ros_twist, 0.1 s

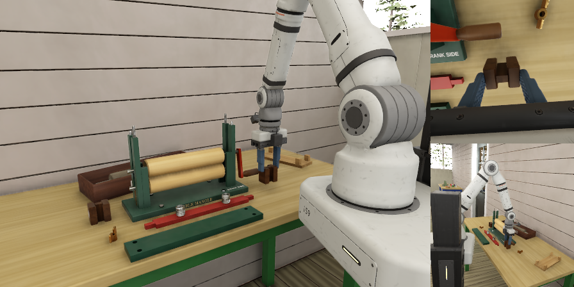R 133 -392 80, 0 0 -100, -94 -35 0, 51. Base. Camera 449 494 390, -15 -96 -24, -99 16 -2

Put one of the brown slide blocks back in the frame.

twist: {linear: {x: 0.059, y: -0.016, z: 0.217}, angular: {x: 0.00, y: 0.00, z: 0.00}}
gripper: {position: 0.041}
cmd_vel: {linear: {x: 0.000, y: 0.000}, angular: {z: 0.00}}
